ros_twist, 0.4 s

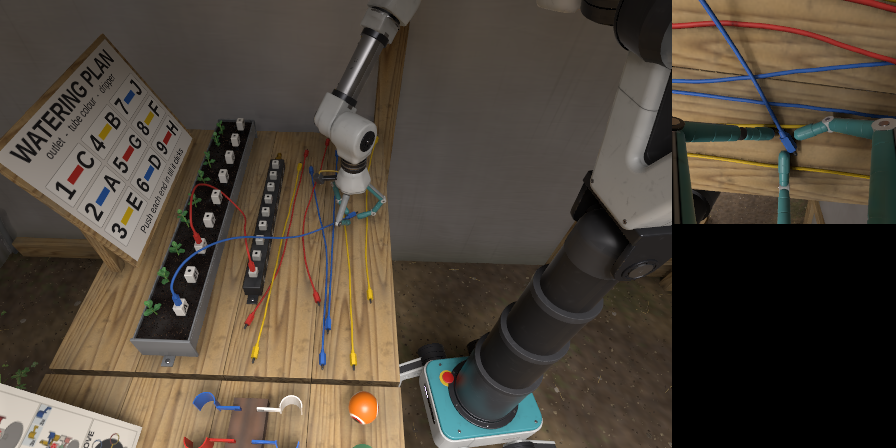R 350 -361 -20, -1 0 -100, -52 -85 0, 29, tips 0 -21 168, 18 11 167, -18 11 168. Base. Camera 473 331 786, -8 -65 -76, -99 11 1

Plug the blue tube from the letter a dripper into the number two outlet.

twist: {linear: {x: 0.001, y: -0.001, z: -0.014}, angular: {x: 0.00, y: 0.00, z: 0.00}}
gripper: {position: 0.018}
thumb: {thumb_x: 0.000, thumb_y: 0.008, thumb_z: -0.001}
index: {index_x: -0.008, index_y: -0.003, index_z: 0.000}
middle: {middle_x: 0.008, middle_y: -0.003, middle_z: -0.001}
cmd_vel: {linear: {x: 0.000, y: 0.000}, angular: {z: 0.000}}
